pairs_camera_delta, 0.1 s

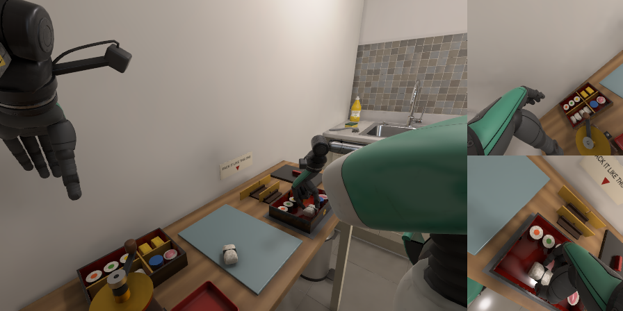R 269 177 776, 36 93 3, -64 22 73, 23, tips 14 20 124, 15 74 125, 6 43 74, -10 40 66, -21 39 59. L -260 36 345, 4 94 35, 66 23 -71, 96, tips 15 12 123, 21 -106 124, 4 -106 125, -13 -107 122, -28 -104 102. Camera 488, -5 -94 -34

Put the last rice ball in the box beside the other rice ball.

R: position x=+0 y=+1 z=-2 grip=+1 thumb thumb_x=+0 thumb_y=+0 thumb_z=+0 index index_x=+0 index_y=-1 index_z=+0 middle middle_x=+0 middle_y=+0 middle_z=+0 ring ring_x=+0 ring_y=+0 ring_z=-1 little little_x=+1 little_y=+0 little_z=-1 | L: position x=+0 y=+0 z=+0
